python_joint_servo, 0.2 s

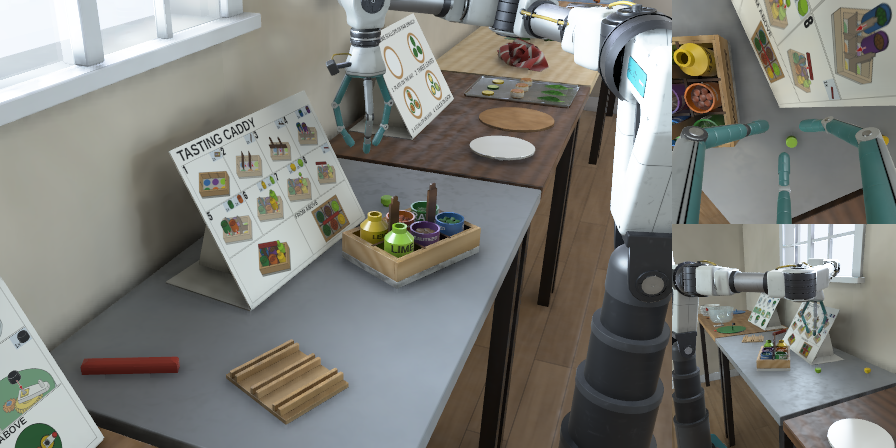R joints 87 68 -78 97 -91 99 -77, 493 -353 171, -1 0 -100, 27 -96 -1, 44, tips 0 -28 199, 24 14 199, -25 14 200. Torso joints 392. Base. Camera 321 1087 693, 14 -89 -44, -99 -16 0
arm.servo_j([1.511, 1.185, -1.354, 1.690, -1.582, 1.721, -1.347])
arm.gripper.move(0.044)
arm.move_thumb(0.000, -0.028, 0.199)
arm.move_index(0.024, 0.014, 0.199)
arm.move_middle(-0.025, 0.014, 0.200)
torso.move(0.392)
base.move(0.000, 0.000, 0.000)

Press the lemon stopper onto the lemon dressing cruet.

arm.servo_j([1.478, 1.208, -1.359, 1.509, -1.625, 1.678, -1.554])
arm.move_middle(-0.024, 0.014, 0.200)
